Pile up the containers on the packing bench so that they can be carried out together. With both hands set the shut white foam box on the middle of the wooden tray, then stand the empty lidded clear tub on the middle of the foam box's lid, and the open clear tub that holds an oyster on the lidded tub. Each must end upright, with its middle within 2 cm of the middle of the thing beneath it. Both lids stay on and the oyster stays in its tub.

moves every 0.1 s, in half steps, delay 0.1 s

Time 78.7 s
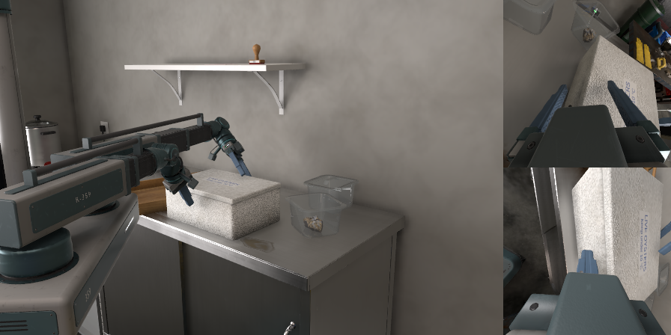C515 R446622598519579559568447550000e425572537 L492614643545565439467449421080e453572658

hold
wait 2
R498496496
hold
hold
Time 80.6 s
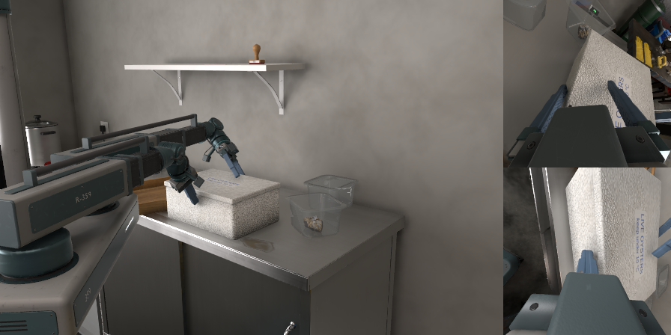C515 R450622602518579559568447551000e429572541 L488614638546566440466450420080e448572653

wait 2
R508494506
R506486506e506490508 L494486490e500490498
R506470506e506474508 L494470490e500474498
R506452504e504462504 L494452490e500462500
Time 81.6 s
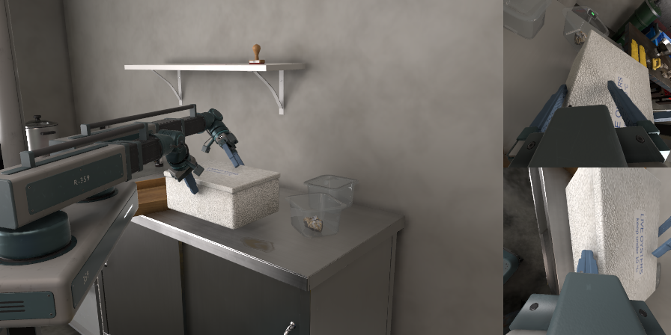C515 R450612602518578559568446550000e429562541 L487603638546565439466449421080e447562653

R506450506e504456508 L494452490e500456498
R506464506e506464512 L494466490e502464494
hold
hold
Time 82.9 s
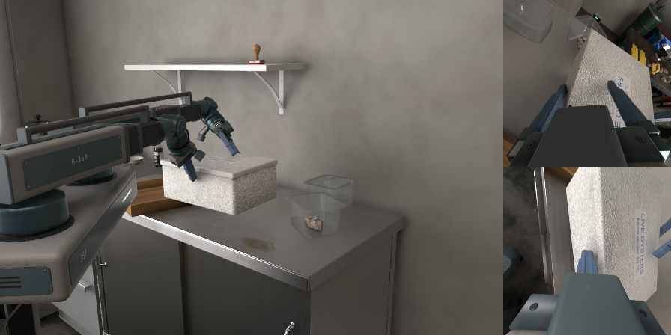C515 R449603605514579559565447555000e430553544 L484594643550566443472451418080e442553655

R487494544502474498500 L438494554496474502500
R486494550502470498500 L434494558496472502500
R486492552504470498500 L432496560496470502500
R486492556504470500500 L430496560496470502500
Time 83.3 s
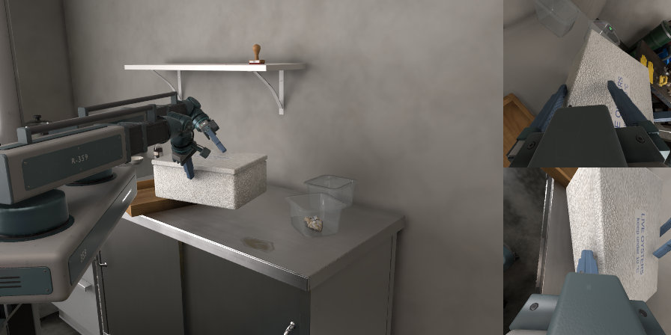C515 R445603612502580560553448567000e434553551 L472594657560565454488450414080e427553661

R486492556504470500500 L432496556496470502500
R488494558504470498500 L432496556496470502500
R488494560504470498500 L430496556496470502500
R486494562504470500500 L430496554496470502500
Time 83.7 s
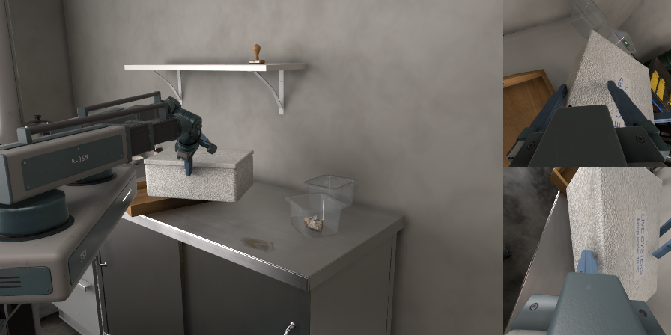C515 R442603623488579560536448577000e440553562 L458594672569566469509450414080e410553666

R486494564502470500500 L432496552496470502500
R486492566502470500500 L432494550496470502500
R486492570504468500500 L432494550494470500500
R484492572504468500500 L432494550494470500500
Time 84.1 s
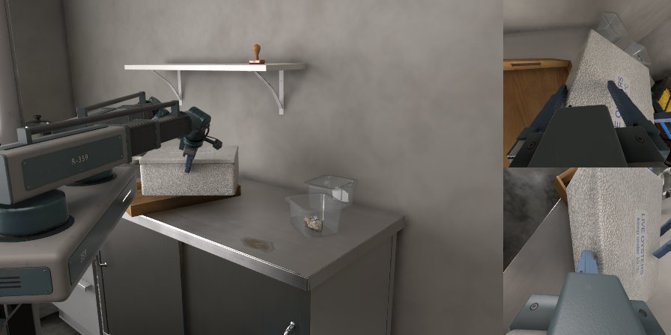C515 R439603635474580555517448584000e445553577 L443594687574566486529451418080e395553669

R482492573504470500500 L432496548496472500500
R482490573504470500500 L434494546496472500500
R480490575504470502500 L435494544496470500500
R479492577502470502500 L437494542496470500500
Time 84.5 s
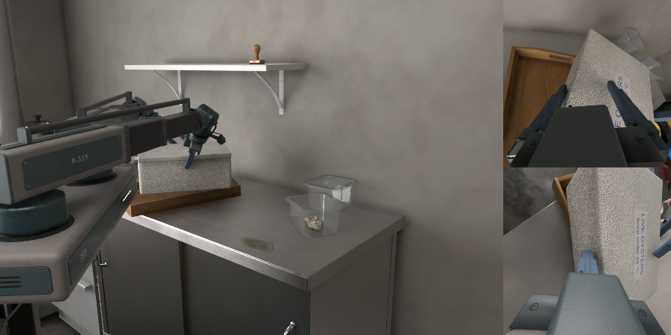C515 R437603649462580547497448585000e451553595 L428594700575566503546450427080e382553672

R478492575504472500500 L441494538494472498500
R478492569504474500500 L449494532494476498500
R480490559504478502500 L459494525496480498500
R482490549504484502500 L471494517496484498500
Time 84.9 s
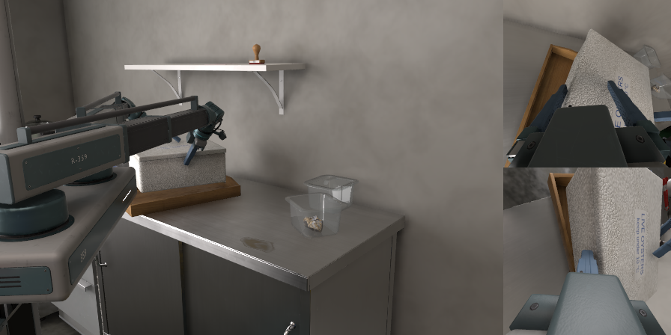C515 R434603663453580538479448583000e454553615 L414594711573566519561450438080e371553673

R483492533504490502500 L484494507494490498500
R485492524502494502500 L492492498496494498500
L500492494
hold
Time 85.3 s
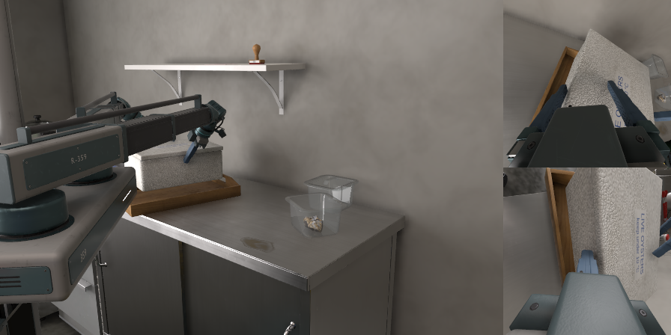C515 R433603669450580534472448581000e455553624 L409595716571566526567451444080e368553673

R488490508504500502500
hold
R486492512 L511494484
R486500512e490510512 L511502482e504510504
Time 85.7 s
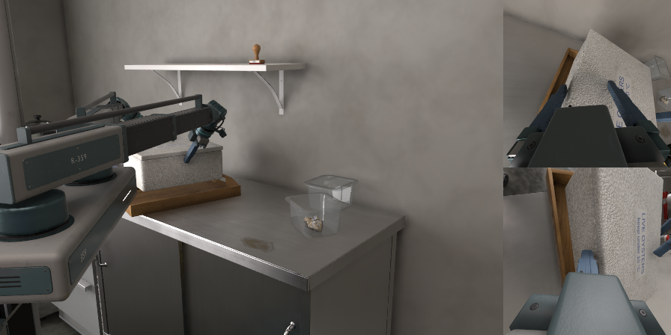C515 R433603669450580533471448581000e455553624 L408595717570566528568451445080e367553673

R484516511e490526512 L513518482e504526504
R484532511e490538512 L515534482e506538504
R484542513e486544514 L515544482e508544506
R484546513e485544516 L515548482e510544506
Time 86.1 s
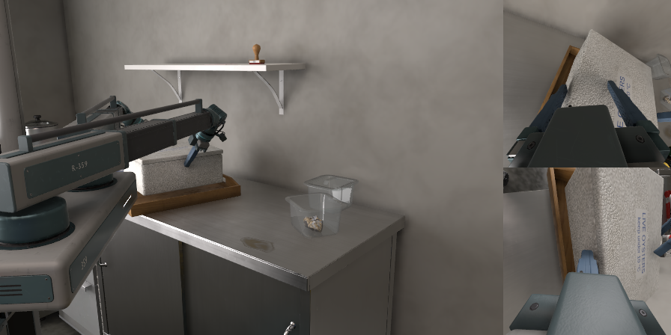C515 R433608669450580533471448581000e455558624 L407600717570566528568452444080e367558673

R484544513e486544514 L515544482e508544506
R484536513e490544512 L515538482e504544504
R484522513e496538508 L515524482e500538502
hold
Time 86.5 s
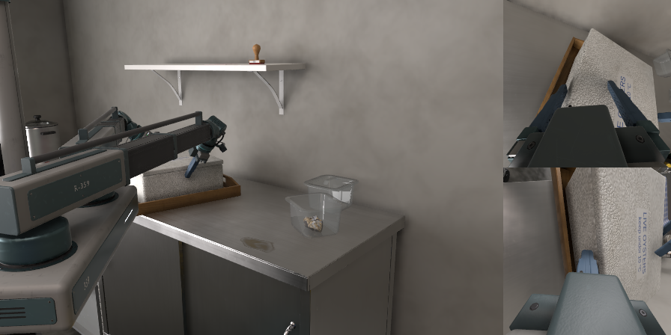C515 R433619669451581533471449581000e455568624 L407610717569567528569453445080e367568674

R500496498500500500510 L500496498500500502500
R498498500500500500505 L498500500500500502500
hold
hold
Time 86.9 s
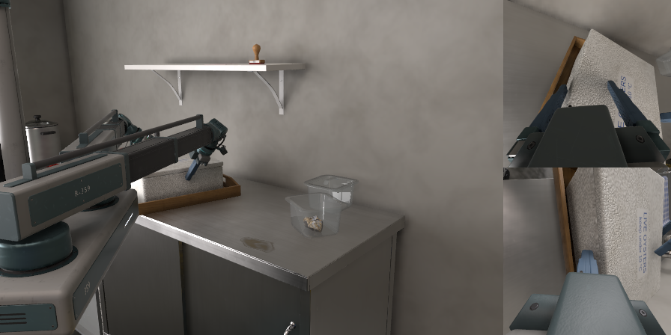C515 R434620669450580532471449581000e455569624 L407612717568567529569454444080e368569673

hold
hold
hold
R506494488502502500500 L500492506
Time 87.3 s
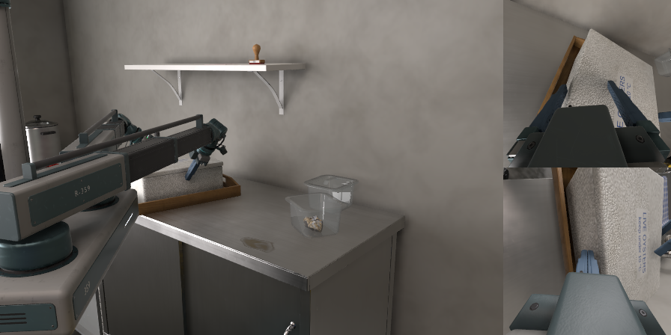C515 R434620669450580533471449581000e455569624 L407612717569567528568453444080e367569673

R517494475502504500500 L499490518502496498500
R533496455504512498500 L509482534510490496500
R548496436506524494500 L524474547516486495500
R565496416508536492500 L544464553520478493500
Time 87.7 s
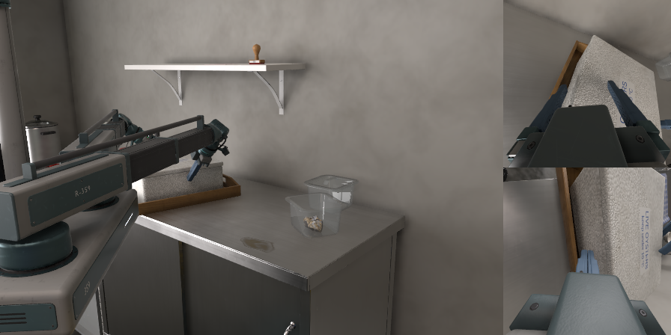C515 R437620664452580536474448581000e457569617 L408610721569565533570453445080e368569675

R577494404508542490500 L558454554524472489500
R585492399510548490500 L571450542524470487500
R585490399512550488500 L577450529520472487500
R585488397512548488500 L584458513514474486500
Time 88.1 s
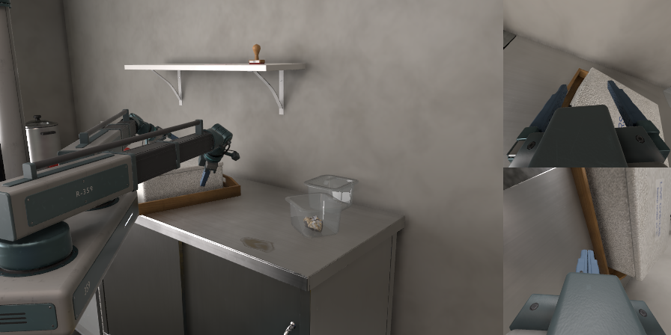C515 R453619644471580553496443582000e459569588 L420603733565553555576456452080e381569672

R585486397512548488500 L586464501508478486500
R585482397512548488500 L588474489504482488500
R583478395512546488500 L589482481500486490500
R584476393514544488500 L589488475498490492500
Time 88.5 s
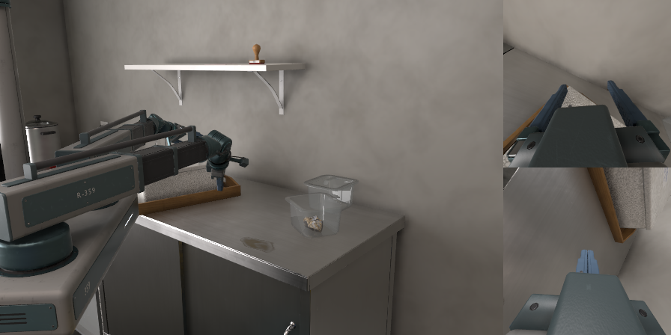C515 R471617621500575566520436574000e458569558 L439596733559542568579451462080e400569665

R582472393514544488500 L587494471494492494500
R580470393514542486500 L587500469492492494500
R578470390512542486500 L585506469490490496500
R580468389512542486500 L585512473490488500500
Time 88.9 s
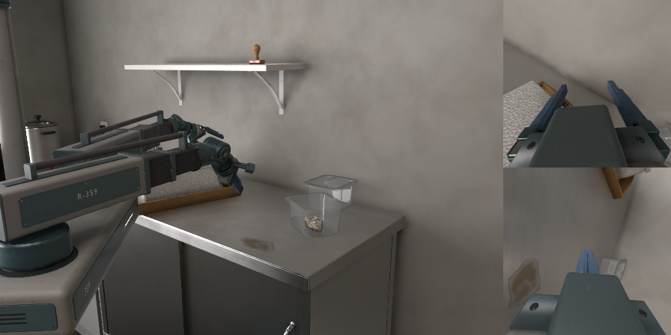C515 R489611597529567569536426557000e456569534 L459596727556542571578446470080e417569658

R578466388512540486500 L585516477488484502500
R578464388513538484500 L581526475484484503500
R576462388513536484500 L575536468480486509500
R576460388511536482500 L567544460478488513500
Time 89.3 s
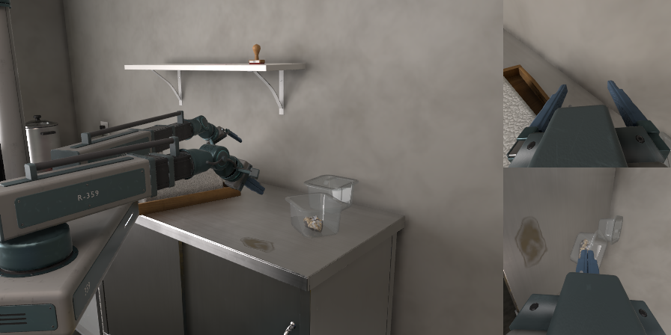C515 R506604573555556562542417538000e455569515 L478601722548550572582445484080e438569653

R576460386511536482500 L560548452473490515500
R574458386511534482500 L546552441471488517500
R572456386509534480500 L532552433471484519500
R570454384509534480500 L512548428471482519500
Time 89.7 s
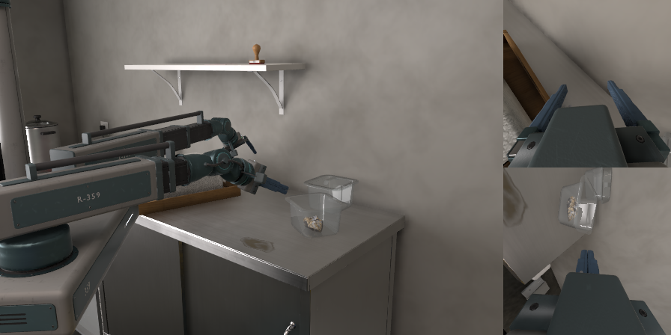C515 R522596548576543549539410520000e456569500 L491612711535567565588453501080e456569648

R568452382509532480500 L492544430471480521500
R566452382507530478500 L474538431471478521500
R566450380505530478500 L462534433471476519500
R562450382505528478500 L452526434473476517500
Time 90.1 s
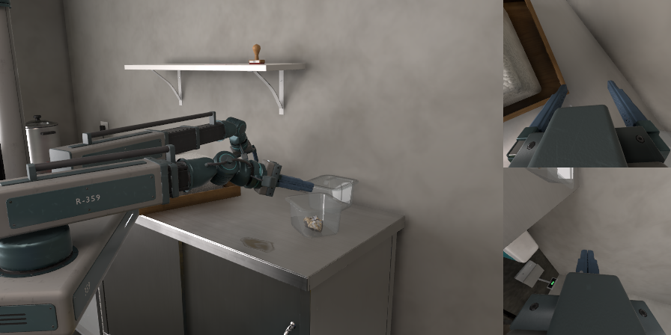C515 R537587522591528532528404507000e459569489 L490622696514584553593470523080e467569642

R558448380503526478500 L446520436475476517500
R556448378503526478500 L448514442477478515500
R552450382503524478500 L452510450482482513500
R541456395501520480500 L459506461484486509500
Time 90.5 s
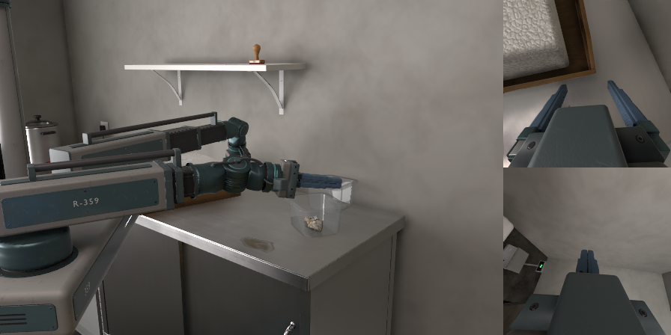C515 R549577496598512514512401500000e465569477 L480627683494593537589488543080e468569639

R531462413499516484500 L467502469488488508500
R520472439498512488500 L479500479492492506500
R511482462500508492500 L488498486494496504500
R503490482 L492498494
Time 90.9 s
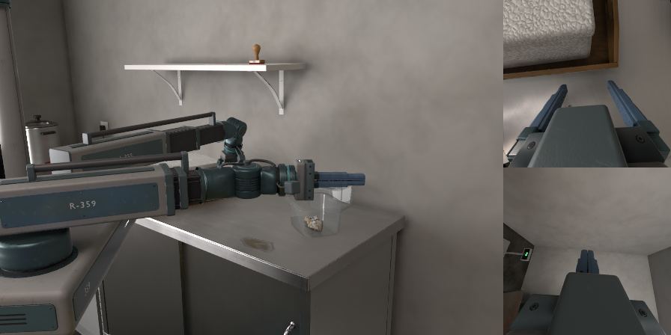C515 R557570478600501502501400500000e470569469 L473629676486595528586498552080e466569638

hold
hold
L500496498
hold
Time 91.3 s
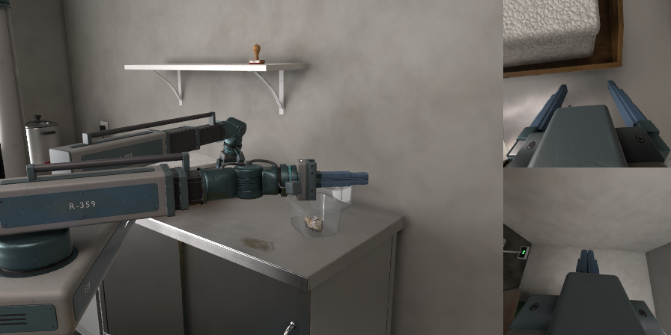C515 R557569476600499501499400500000e470569468 L472629676485595526585500552080e466569639

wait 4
R498502498 L498500498
R498516496e500516500 L498512498e500516500
R498532496500500500500e500532500 L498530498e500532500
R498542498e500542500 L498540498e500542500
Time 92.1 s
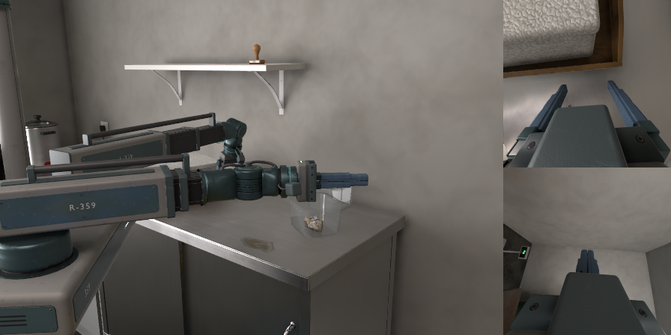C515 R557571476600500500500400500000e470571468 L472630676485595526585500552080e466571639

R498542498e500544500 L498540498e500544500
R498530498e500534500 L500530498e500534500
R498514498e500516500 L500512498e500516500
hold
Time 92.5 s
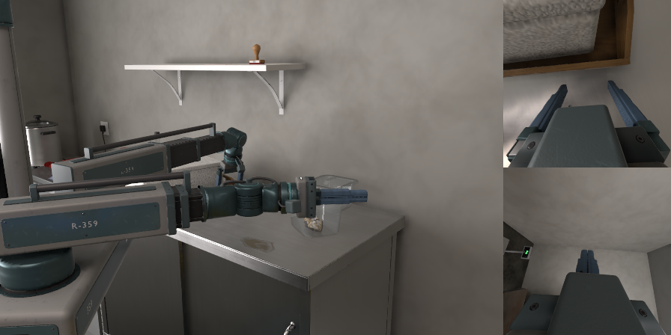C515 R557579476600500500500400500000e470579468 L472639676485595526585500552080e466579639

hold
L498496498
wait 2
L496496502
L496496504
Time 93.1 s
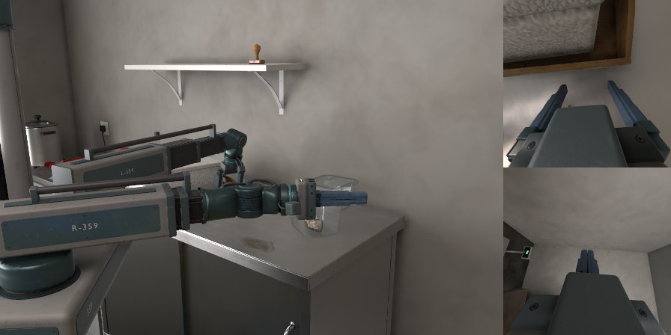C515 R557580476600500501500400500000e470580468 L472640676485595526585500552080e466580639

L494498510
L490498514
L487496520
L485496526500498500500
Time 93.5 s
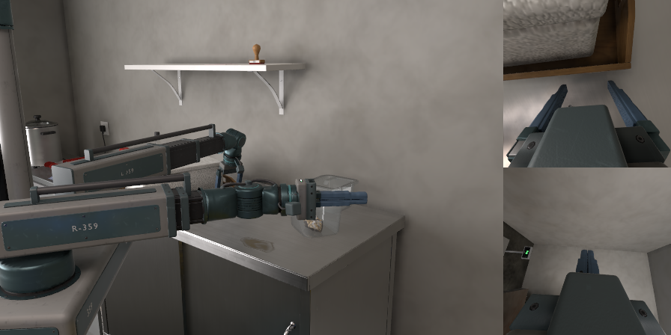C515 R557580476600500501500400500000e470580468 L471640678485595526585500552080e465580641

L483496533500494500500
L483496539500492500500
L478496547502488500500
L474496555502486500500
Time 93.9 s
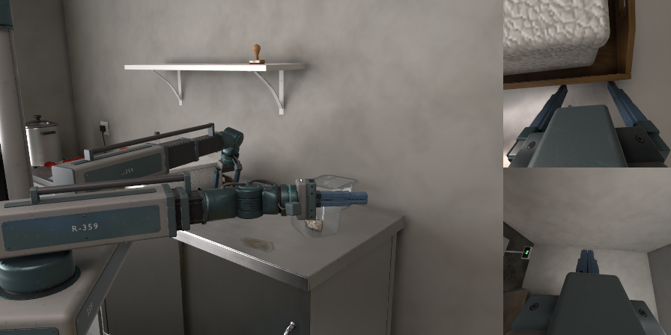C515 R557580475600500500500400500000e470580468 L468640685484595525584500555080e464580648

L474496557502486500500
L476496557502488500500
L474494555502488500500
L474494557502488500500
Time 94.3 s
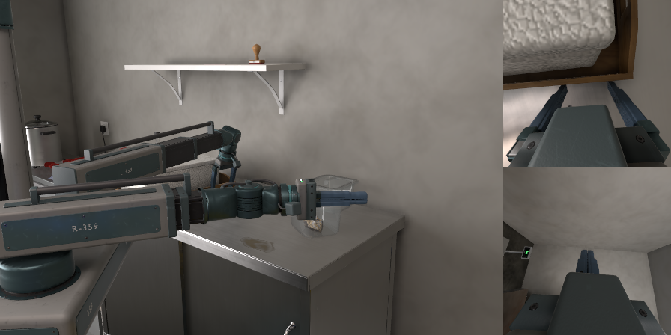C515 R557580476600500501500400500000e470580468 L464640697482595524578499563080e462580660

L474494557502486500500
L474496557500486500500
L476496555500488500500
L474494555502488500500
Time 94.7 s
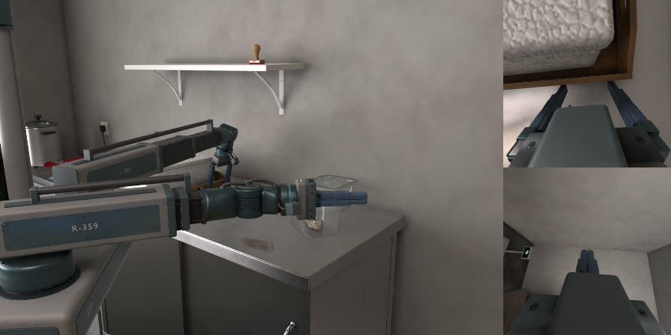C515 R557580476600500501500400500000e470580468 L459640709479595522571499570080e460580673

L476494553502488502500
L476494553500488500500
L476496553500488500500
L476496553500488500500
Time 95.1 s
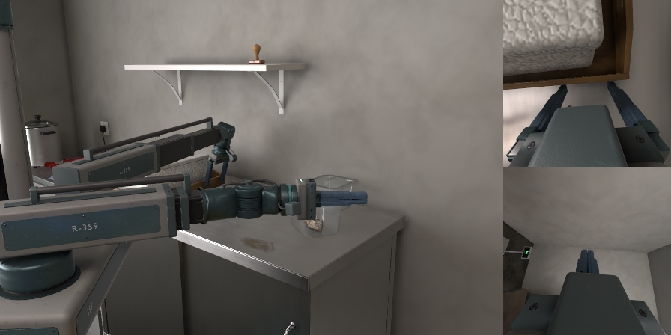C515 R557580476600500501500400500000e470580468 L454640722477595520564499577080e458580686

L476494551502488500500
L478494547502488500500
L483494537500492500500
L485494532500494500500
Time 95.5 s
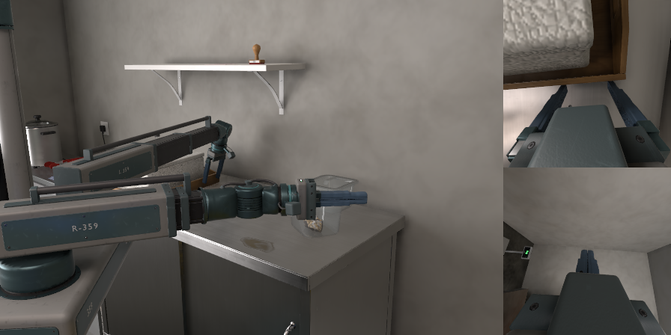C515 R557580476600500501500400500000e470580468 L450640733475595518557499582080e455580698

L487494522500494500500
L492494512
L496494504
hold
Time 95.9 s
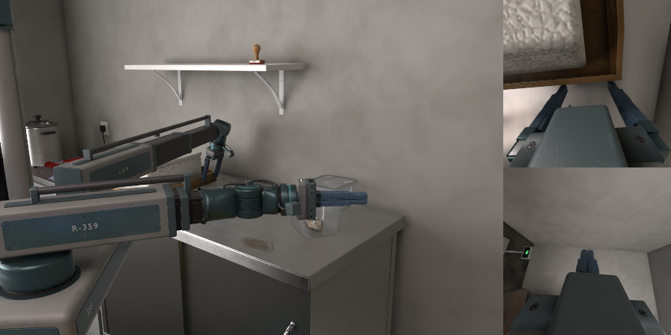C515 R557580476600500500500400500000e470580468 L448640739474595516553500585080e454580704

hold
L510494494502500498500
L524496493504504496460
L544496495506514490460
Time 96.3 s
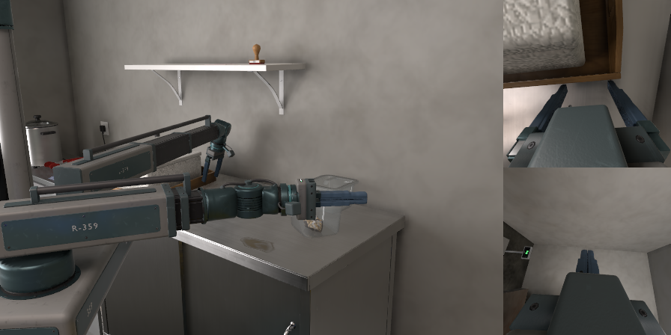C515 R557580476600500501500400500000e470580468 L449640738475595518554498584080e454580704

L560496502513522482460
L576496504515530474500
L584492503515538468460
L592488493511540464471
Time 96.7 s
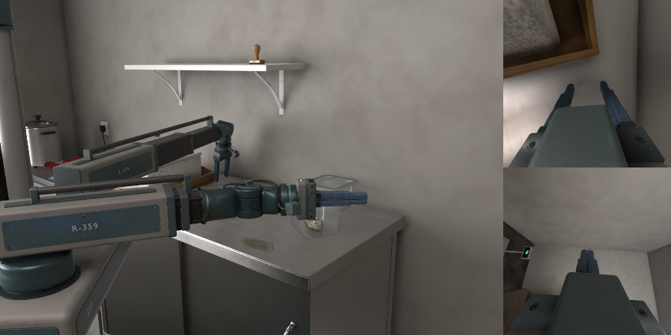C515 R557580476600500500500400500000e470580468 L464640739494596529567483572044e457580698

L599484479507540462500
L603480461501540462500
L606476445497540462500
L608470438493540460500
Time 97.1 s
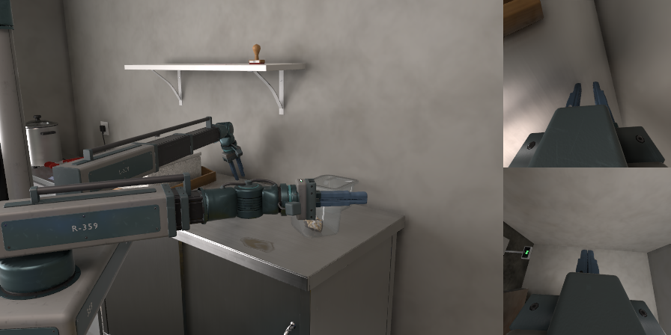C515 R557580476600500500500400500000e470580468 L486637733529591528577460549023e457580692

L606464431491538462500
L606456425491538462500
L603448423491540462500
L599442423491540460500
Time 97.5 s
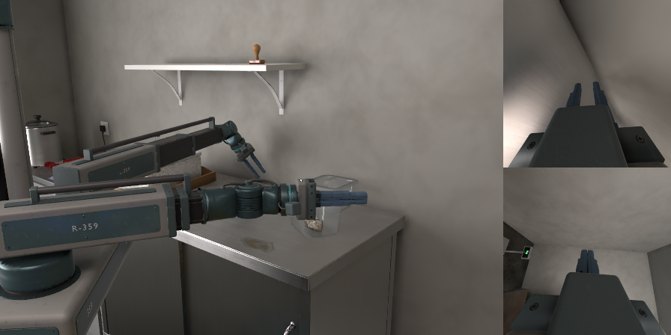C515 R557580476600500500500400500000e470580468 L510630717560579510574440530023e460580688

L594436427491540460500
L590430427491540460500
L582424427493538460500
L574420428493538460500
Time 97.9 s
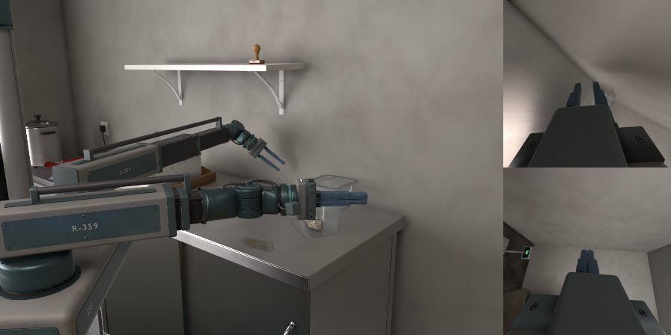C515 R557580476600500500500400500000e470580468 L530617701580558484560421514023e467580688

L568416430495538460500
L560414430495538458500
L550414432495536458500
L538414435495536458500
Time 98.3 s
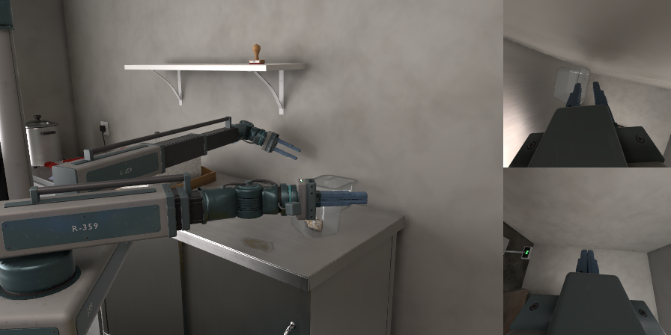C515 R557580476600500500500400500000e470580468 L544600686585531458536407503023e476580690

L530416437495536460500
L520426445497530464500
L509438456497524470500
L503456470499518478500
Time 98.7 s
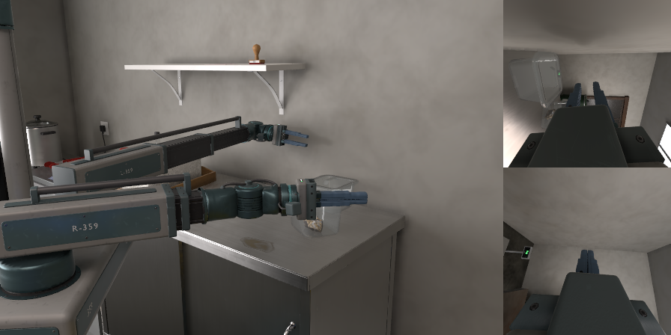C515 R557580476600500500500400500000e470580468 L550585674578507438509400500023e486580691

L501472482500512486500
L498484490
hold
hold
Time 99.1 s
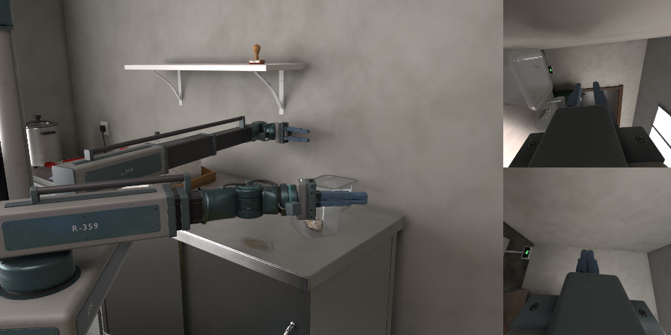C515 R557580476600500500500400500000e470580468 L550580670574500432500400500023e490580691

hold
L498494500500500500500
hold
R498500498 L498498498
R498508498e500510500 L498506496e500510500
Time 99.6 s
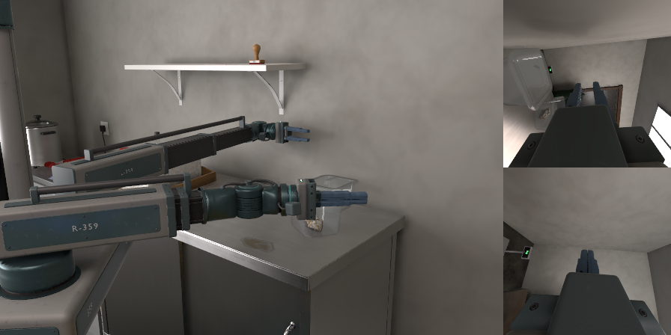C515 R557580476600500500500400500000e470580468 L550580671574500432500400501023e490580691

R498522498e500524500 L498520496e500524500
R498536498e500538500 L498534498e500538500
R498544498e500542500 L498542498e500542502
R498552496e500544500 L498550498e500544500
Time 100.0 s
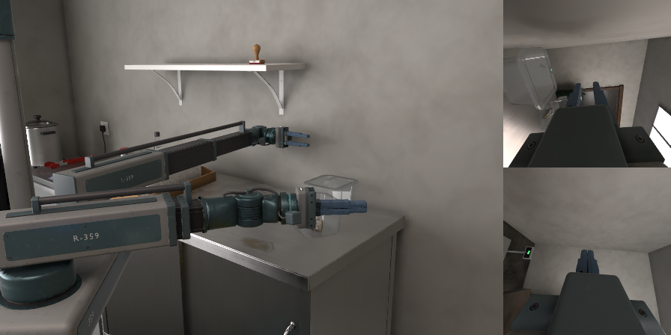C515 R557586476600500501500400500000e470585468 L551586671574500432500400501023e490585691

R498554496e500544500 L498552498e500544500
R498550498e500544500 L498548498e500544500
R498546498e500544500 L498544498e500544500
R498546498e500544500 L498544498e500544500
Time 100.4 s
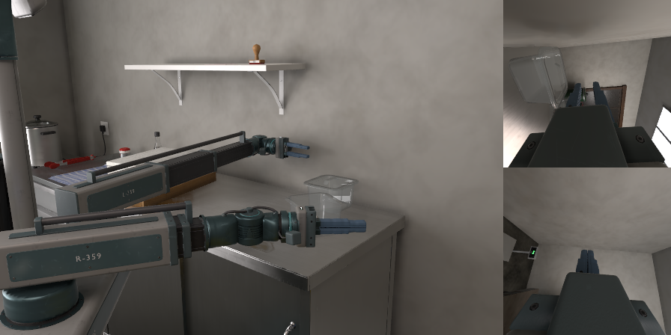C515 R557597476600501501501400500000e470595468 L551597671574501432501400499023e490595691

R498546498e500544500 L498544498e500544500
R498546498e500544500 L498544498e500544500
R498546498e500542500 L498544498e500542500
R498546498e500544500 L498542498e500544500
